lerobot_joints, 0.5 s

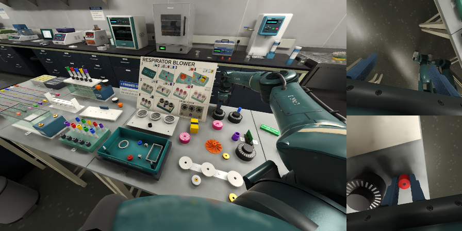R joints 90 52 -120 38 -65 72 115, 525 -569 15, 1 0 -100, 73 -69 1, 23. L joints -7 114 18 104 116 -94 20, 373 424 265, 0 0 -100, 0 -100 0, 110. Torso joints 390. Base. Head -26 41. Camera 105 -37 475, 68 -33 -66, -43 -90 0
{"right_j1.pos": 90.4, "right_j2.pos": 51.9, "right_j3.pos": -120.4, "right_j4.pos": 37.9, "right_j5.pos": -65.4, "right_j6.pos": 71.8, "right_j7.pos": 115.4, "right_grip.pos": 21, "left_j1.pos": -7.1, "left_j2.pos": 114.5, "left_j3.pos": 18.1, "left_j4.pos": 103.6, "left_j5.pos": 116.1, "left_j6.pos": -93.5, "left_j7.pos": 19.7, "left_grip.pos": 100, "t1.pos": 389.7, "forward.pos": 0.0, "left.pos": 0.0, "turn_left.pos": 0.0, "pan.pos": -25.7, "tilt.pos": 41.3}

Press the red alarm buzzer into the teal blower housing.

{"right_j1.pos": 93.6, "right_j2.pos": 53.3, "right_j3.pos": -120.8, "right_j4.pos": 40.6, "right_j5.pos": -66.9, "right_j6.pos": 73.6, "right_j7.pos": 116.7, "right_grip.pos": 12, "left_j1.pos": -6.9, "left_j2.pos": 114.4, "left_j3.pos": 18.1, "left_j4.pos": 103.6, "left_j5.pos": 116.0, "left_j6.pos": -93.6, "left_j7.pos": 19.7, "left_grip.pos": 100, "t1.pos": 389.8, "forward.pos": -0.1, "left.pos": 0.1, "turn_left.pos": 0.0, "pan.pos": -25.7, "tilt.pos": 41.3}
